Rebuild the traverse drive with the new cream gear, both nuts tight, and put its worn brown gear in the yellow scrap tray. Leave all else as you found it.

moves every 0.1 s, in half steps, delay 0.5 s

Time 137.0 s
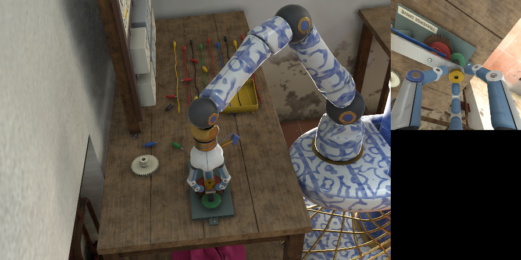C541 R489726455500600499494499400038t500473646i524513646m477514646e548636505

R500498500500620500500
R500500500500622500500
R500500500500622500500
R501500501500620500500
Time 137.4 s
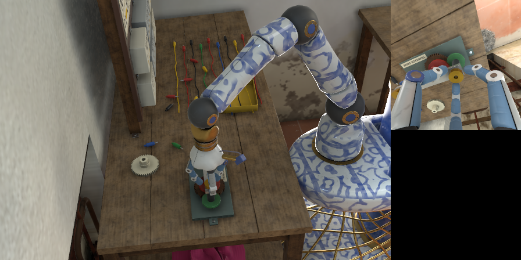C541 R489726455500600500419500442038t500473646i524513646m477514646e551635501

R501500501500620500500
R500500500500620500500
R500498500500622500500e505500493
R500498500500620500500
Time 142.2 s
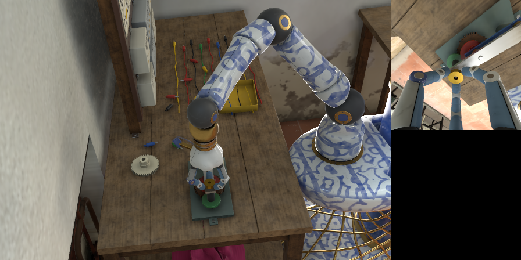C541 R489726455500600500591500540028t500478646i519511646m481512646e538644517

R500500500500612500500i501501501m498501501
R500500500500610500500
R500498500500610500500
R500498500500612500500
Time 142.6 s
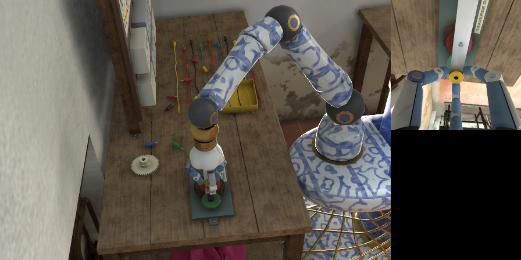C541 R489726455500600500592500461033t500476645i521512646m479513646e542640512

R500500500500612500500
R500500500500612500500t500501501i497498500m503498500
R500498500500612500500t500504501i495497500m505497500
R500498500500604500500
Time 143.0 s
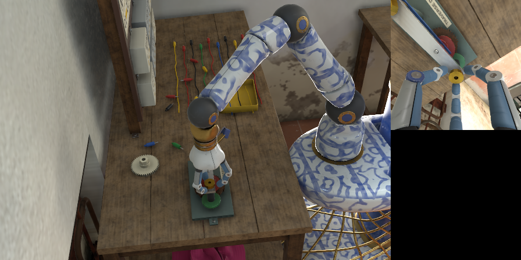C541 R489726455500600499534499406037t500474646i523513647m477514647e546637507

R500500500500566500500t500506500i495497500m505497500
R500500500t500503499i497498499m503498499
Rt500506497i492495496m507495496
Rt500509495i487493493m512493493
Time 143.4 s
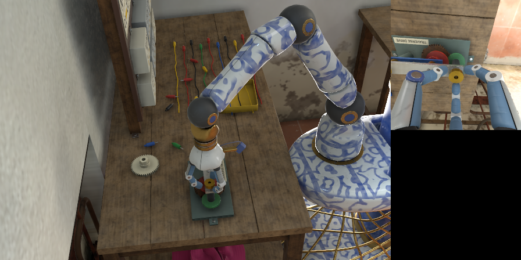C541 R489726455500600499454499411037t500474646i523513647m477514647e550635503

R500500500500492500500t500511495i485492492m513492493
R500498500500456500500t500510496e492504512
R499498501500418500500t500506498i491495496m508496497
R499498501500398500500t500507498i491494496m509496496
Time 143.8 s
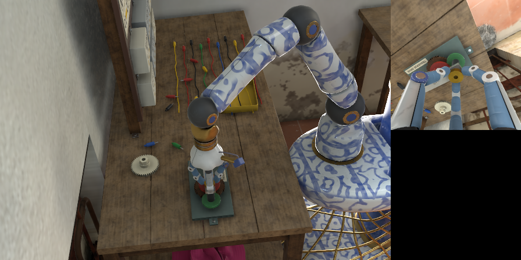C541 R489726455500600499417500444027t500478647i519511647m482511647e551635500

R501498501500392500500t500508497i489493495m511495495
R501498501500392500500t500510496i487492493m512494494
R500500500500394500500i486492493m513493494
R500500500500394500500
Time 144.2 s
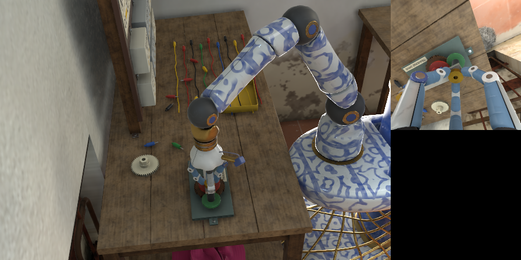C541 R489726454500600499425500434024t500480646i517510646m483510646e550635501

R500500500500394500500e482510525
R500498500500392500500
R501498501500394500500
R500500500500392500500
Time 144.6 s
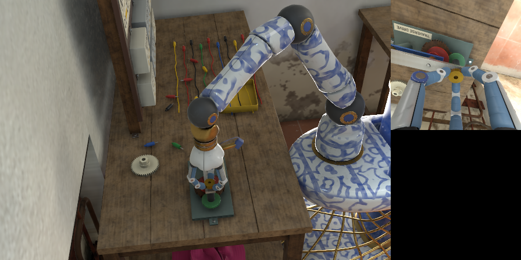C541 R489726455500600499493499400024t500480646i518510646m483510646e548636505

R499500501500392500500
R499498501500394500500
R501498501500394500500
R500496500500394500500
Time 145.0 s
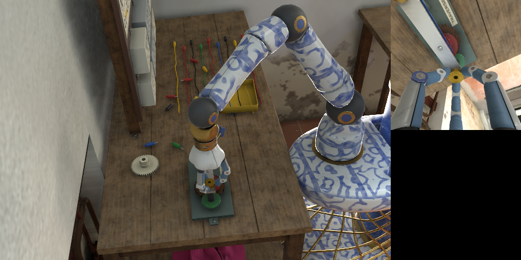C541 R489726455500600499565499424024t500480646i518510646m483510646e544638509

R500496500500400500500e476522527
R500498500500438500500
hold
Rt500508497i489494495m511494495
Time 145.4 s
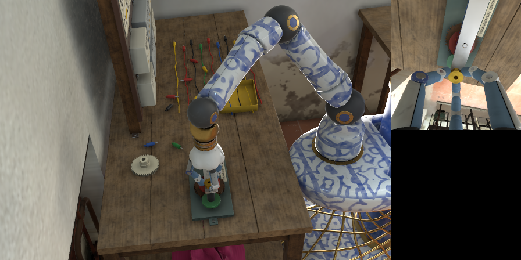C541 R489725455500600500600500493024t500480646i517510646m483510646e541641514

Rt500506498i491495496m508495496
R500496500
R501478501500504500500t500506497
R506464500500516500500
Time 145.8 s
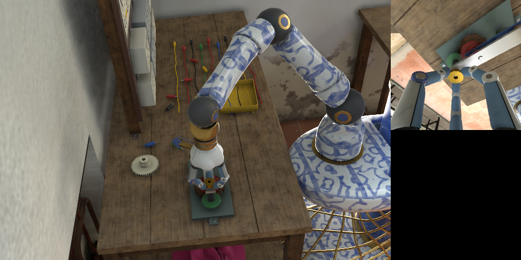C541 R489725455500600500583500555024t500480646i517510646m483510646e537645519

R518470499500550500500
R530484497500586500500
R537498496500604500500t500508497i488494495m511494495
R540506496500612500500t500510496i487493494m512493494
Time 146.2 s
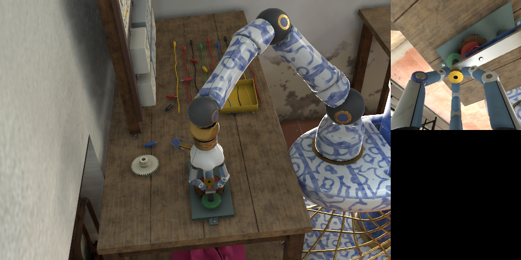C541 R489725455500600500583500556025t500479647i518510646m483510646e537645519

R540514496500616500500i486493493m513493494
R540518496500616500500
R538520497500614500500
R538522497500614500500
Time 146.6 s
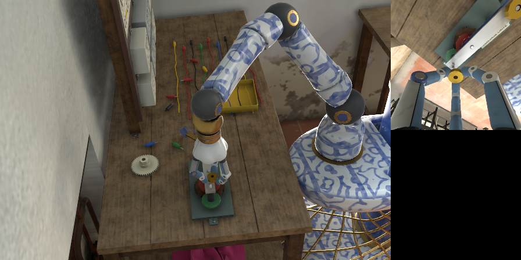C541 R493719454500600500597500524025t500479646i518510646m483510646e543640517

R540526496499614499500
R540530496499614499500
R538534497500616500500
R538540497500616500500
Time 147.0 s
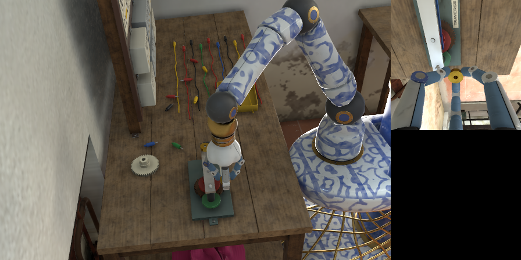C541 R501722454500600500583500444024t500480646i517510646m483510646e554633511

R540548496500614500500
R538556497500610500500
R530562497500586500500
R520564498499560499500
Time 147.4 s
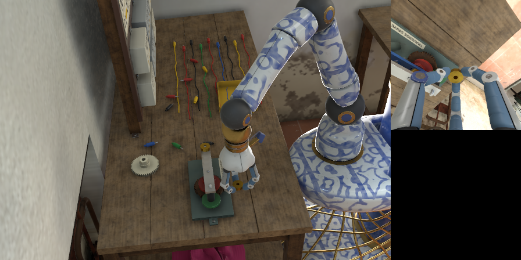C541 R510728453500600499513499401024t500480646i517510646m483510646e561630506

R510550499499532499500
R503532500t500507497i490494495m510495495
R500516500t500502499i497498499m503498499
Rt500499500i501500500m499500500
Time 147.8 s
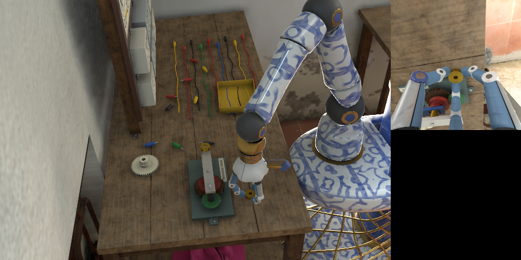C541 R518738452500600500435500424024t500480646i517510646m483510646e564629502

Rt500499500i501501500m499501500
Rt500498500i501501500m498501500
Rt500498500i501501500m498501500
Rt500497500i502501500m498501500
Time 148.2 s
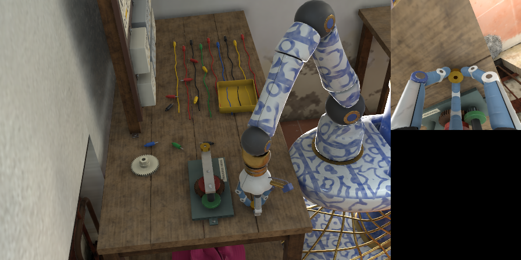C541 R521749452500600499416500445024t500480646i517510646m483510646e559631499

Rt500498500i503502500m498501500
Rm498501500
hold
hold
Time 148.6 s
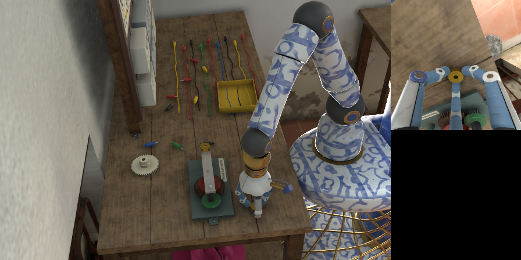C541 R521750452500600499416500445029t500477646i519511647m481511647e558632499

Rt500499500
hold
Rm499500500
hold
R501496501t500498500i502501500m497502500
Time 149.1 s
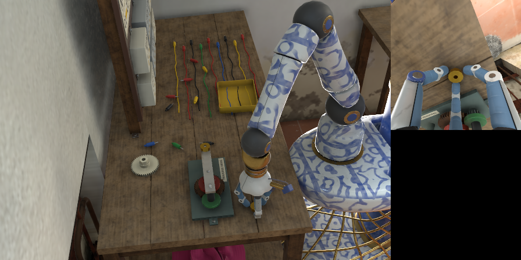C541 R521750452500600499417500445036t500474646i522513647m478513647e558632499

R500474500
R496450504500508500500i502501500
R484432521500544500500t500499500
R469426537500584500500
R460434548500606500500
R455446552500616500500
R455456552501616499500
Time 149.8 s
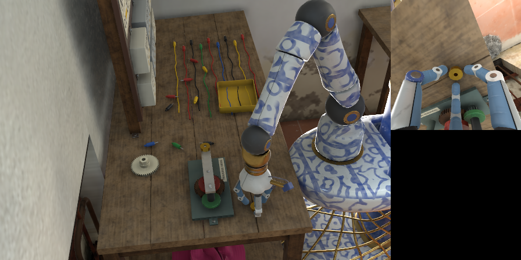C541 R521746452500600499416500445040t500472646i524514647m476514647e560631499

R455458552501618499500
R454462553500618500500
R455466555500618500500
R457472553500616500500
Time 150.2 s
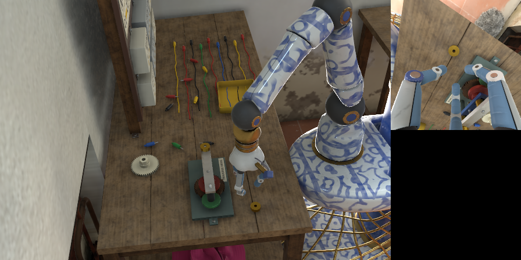C541 R514732460500600499400500504041t500472646i525514647m475515647e570627502

R457474550501618499500
R457478550501618499500
R455482552503620500500
R457488550501616501500e475508512
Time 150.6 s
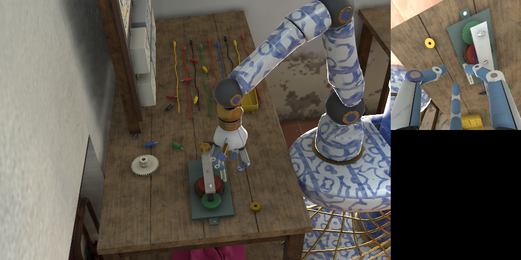C541 R504723471500600499439501579041t500472646i525514647m475515647e571627504

R460500548501608501500
R469524537500580500500
R481544520500550500500
R492544510501524501500
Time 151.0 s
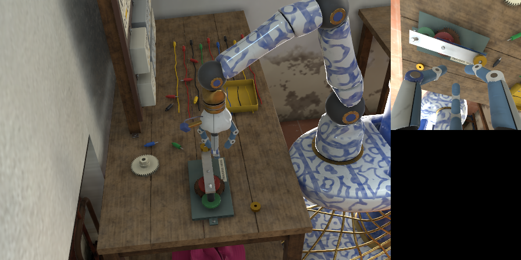C541 R495718482501600499522501598041t500472646i525514647m475515647e568628505

R498536504t500502500i497498500m502498500
R500520500t500508500i495497500m507496500
Rt500505500m504497500
Rt500505500i495497500m505497500
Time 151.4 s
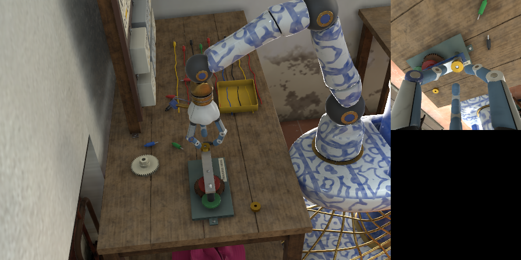C541 R487721491500600499579500561041t500472646i525514647m475515647e563629507

Rt500501500i498499500m501499500
Rt500504499i495498498m505497498
Rt500507497i491495495m509495496
Rt500504498i494497497m505497497
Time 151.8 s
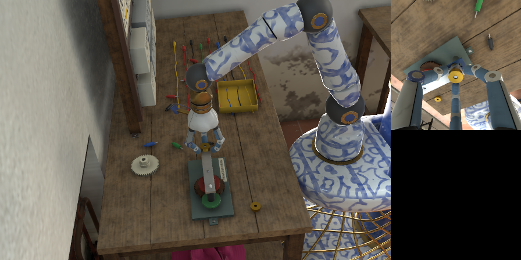C541 R486727492500600499583501556033t500476646i522512647m478512647e559631507

Rt500505498i494496497m506497497
Rt500506498i493496497m507496497
Rt500507497i492495496
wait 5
R501496501i492494496m508496496
hold
Rt500507497
hold
R500496500500492500500t500509496i490494495m510495495
R500496500500452500500t500510495i488493493m512493494
R500498500500408500500t500511495i487492493
R500496500500386500500t500510496
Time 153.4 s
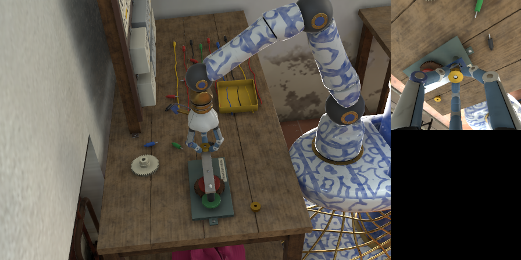C541 R486727492499600500583501556026t500479646i518510646m482510646e560631507

R500496500500380500500i490489494m514497494
R500496500500380500500t500510496i490488494m515496494
R499496499500380500500t500512495i487487492m517495492
R499498499500382500500t500513494i485487491m517494491
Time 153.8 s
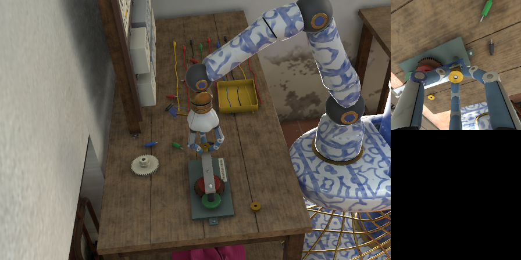C541 R486727492500600499567501574025t500479645i517511646m482508646e560631507

R499498499500380500500m517493491
R499498499500382500500e495502518
R499498499500380500500
R499498499500382500500
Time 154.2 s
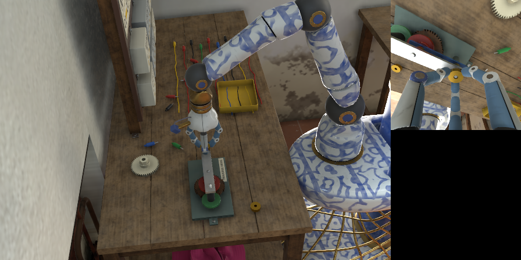C541 R486727492500600499487500599024t500480645i517511646m482509646e559631509

R500498497500382500500
R500498497500382500500
R500498497500380500500
R500498497500380500500
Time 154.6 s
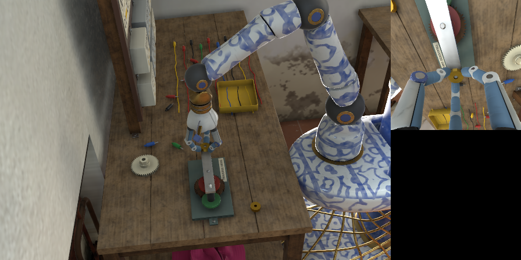C541 R486727492500600500415500553024t500480645i517510646m482509645e558631512

R500498497500380500500i486487491m518494491e495504524
R501498499499380499500
R501498499499382499500
R501498499500380500500
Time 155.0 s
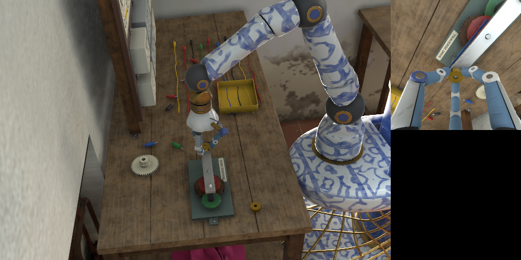C541 R486727492500600500405500469024t500480645i517510646m482509645e558632514

R501498499500382500500
R501498499500382500500
R503498500500380500500e493510534
R503498500500380500500
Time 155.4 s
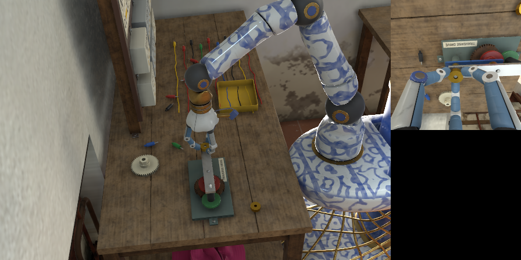C541 R486727492500600499464499407024t500480646i517510646m483509645e556632519

R501498501500380500500
R501498501500382500500
R501498501500380500500t500510495i489491493m513496494
R500498503500380500500t500503498i496497498m504498498e481528547
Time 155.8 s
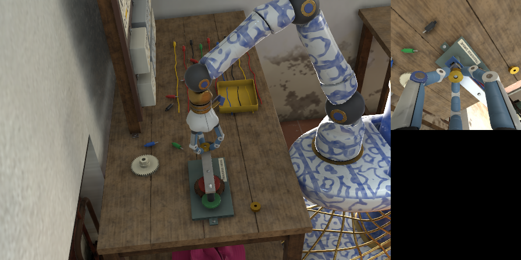C541 R486727492500600500548500412024t500479646i518509646m483509645e555634523

R499498501500398500500t500499500i500501500m499500500
R499500501500482500500t500499500i501500500m499501500
R500500500500568500500t500498500i502500500m500501500
R501498499500612500500t500497500i502500500m499501500
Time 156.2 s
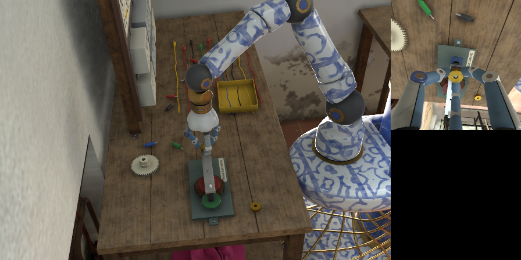C541 R486727492500600500598500481024t500480646i518509646m483509645e553637531

R500498500500620500500t500497500i502502500m498501500
R500498500500622500500t500499500
R499500499500622500500t500499500i502502500m498501500
R500500500500622500500t500499500m498501500
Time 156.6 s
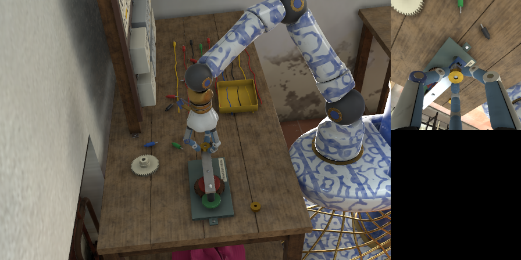C541 R486726492500600500598500520028t500478646i519510646m481511646e550641537

R500498500500622500500t500498501i502501500m498502500
R500498500500622500500
R500500500500622500500
R500500500500620500500
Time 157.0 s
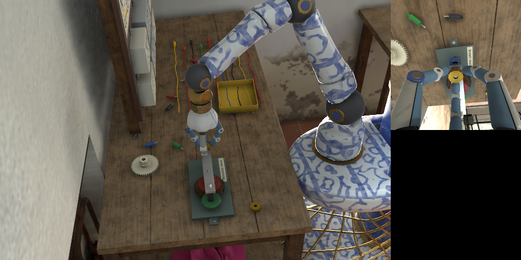C541 R486726492500600500578500438033t500475646i521512646m479512646e554636529

R500498500500620500500i500501500
R500498500500622500500e503496486
R500500500500620500500
R501500501500620500500
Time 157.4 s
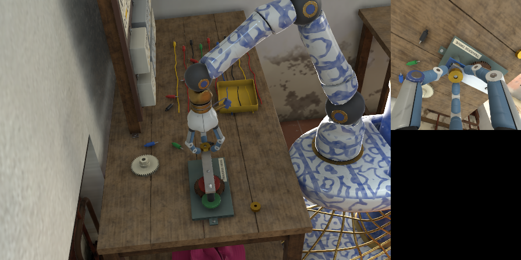C541 R486726492500600499499499400037t500473646i523513646m477513646e556633521

R501500499500620500500
R500498500500622500500
R500500500500622500500
R500500500500620500500
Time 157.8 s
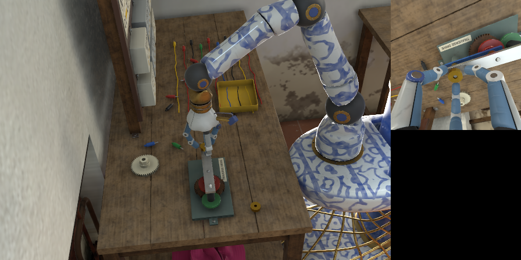C541 R486726492500600499422500438038t500473647i523514646m477514646e557632517

R500500500500620500500
R500498500500620500500
R500498500500620500500
R500500500500620500500
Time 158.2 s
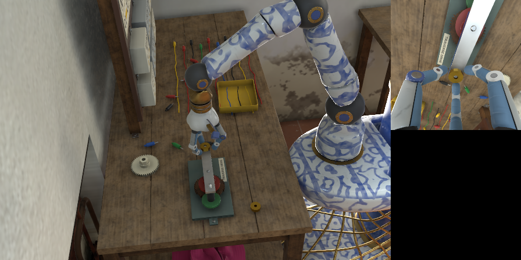C541 R486726492500600499402500522038t500473647i523514646m477514646e558631513

R500500500500622500500
R500500500500620500500e502500496
R500500500500620500500t500503500i498499500m501499500
R501500501500620500500t500505500i497498500m503498500
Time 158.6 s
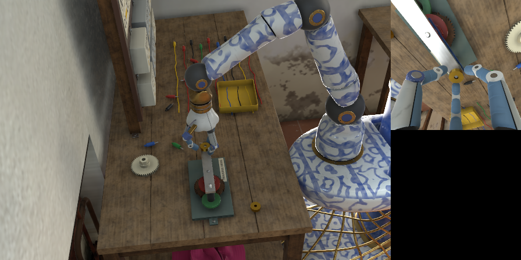C541 R486726492500600499455501590038t500473647i523514646m477514646e559631510

R501498499500614500500t500505500i497498500
R500498500500572500500t500505500i496498500m503498500
R500500500500528500500t500504500i496498500m503498500
Rt500501500i496498501m503498501
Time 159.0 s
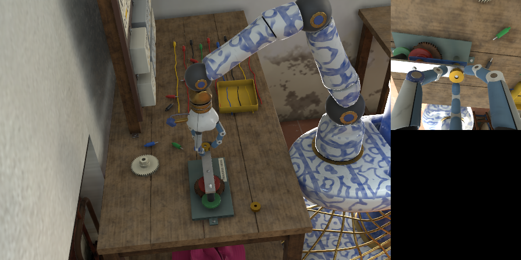C541 R486726492500600499542501591038t500473647i523514646m477514646e559631508

Rt500501499i500499500m499500500
R500500500501490499500t500507497i493496496m506497497
R500500500501450499500t500513494i487492492m512493493
R500500500500406500500t500514494i485491492m514492493
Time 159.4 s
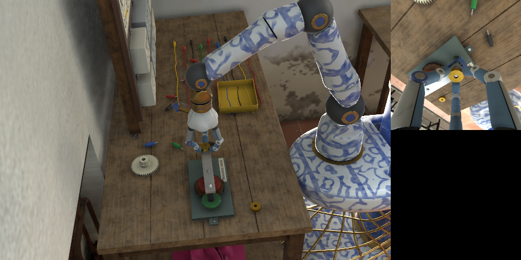C541 R486726492500600499588501547029t500479647i520512646m480512646e560630506

R500498500499384501500t500512495
R500498500500378500500i487491493m512493494
R500498500500378500500i488491493
R500498500500380500500i488491494
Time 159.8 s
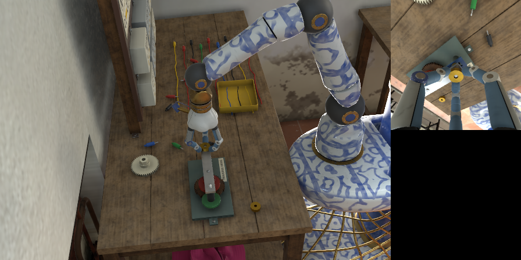C541 R486726492500600500585500552025t500480646i518511646m482510646e559631506

R501498499500380500500t500510496e498502518
R500498500500380500500i489491494m512494495
R500498500500380500500
R500500497500378500500
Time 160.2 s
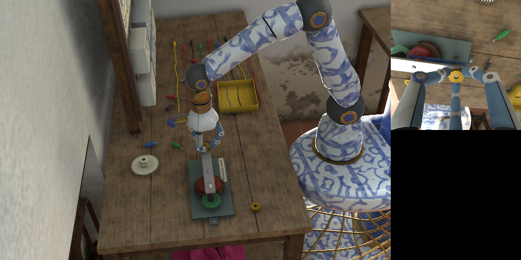C541 R486726492500600500517500599024t500481646i517511646m482510645e559631508

R500500500500380500500
R500500500499378499500
R500500500499378499500
R500500500500380500500
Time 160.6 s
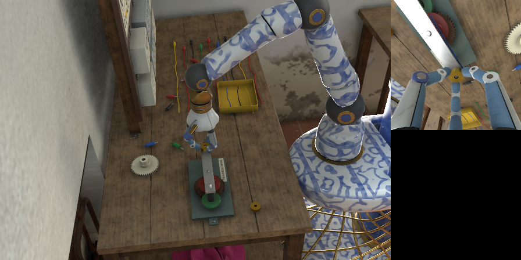C541 R486726492500600500434500575024t500481646i517511646m482510646e559631511

R501500499500378500500e495502521
R500500497500380500500
R499500499500380500500
R500500500500380500500
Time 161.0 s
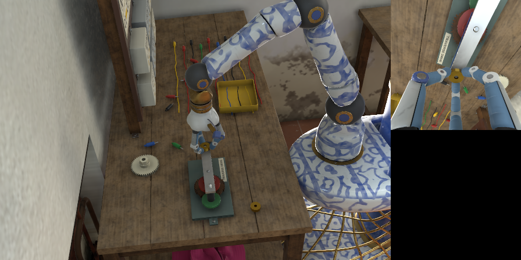C541 R486726492500600500400500496024t500481646i517511646m482510646e558631513

R500500500499378499500
R500500500500378500500e492510529
R500500500500380500500
R501500499500380500500
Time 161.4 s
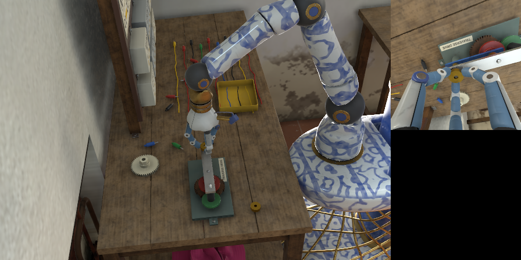C541 R486726492500600500440500420024t500480646i517511646m482510646e557632517

R500500500500378500500
R500500500500378500500
R500500500500380500500
R499500499500378500500t500508497i492493496m509496496e481522544
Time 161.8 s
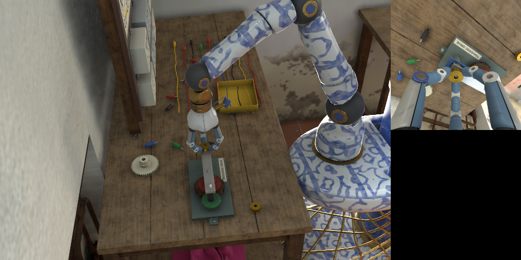C541 R486726492500600499525500403024t500480646i517511646m482510646e556633522

R499500499500380500500t500503499i497498499m503498499
R500502500500396500500t500499500i500501500m499500500e475534550
R500502500500480500500t500498500i501500500m499500500e486520526
R500502500500568500500t500498500i501500500m498501500
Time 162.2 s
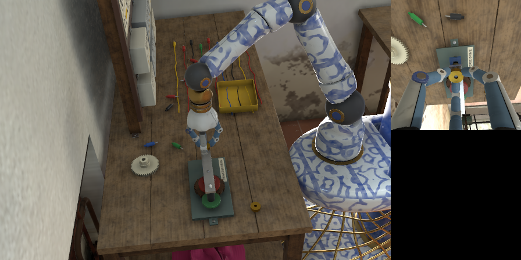C541 R486726492500600499591500459024t500480646i517511646m483510646e554635528

R501500499500612500500t500498500i502500500m498501500
R501498499500622500500t500495500i504502500m496502500
R500498500500622500500t500495500i504503500
R500498500500622500500i503501500
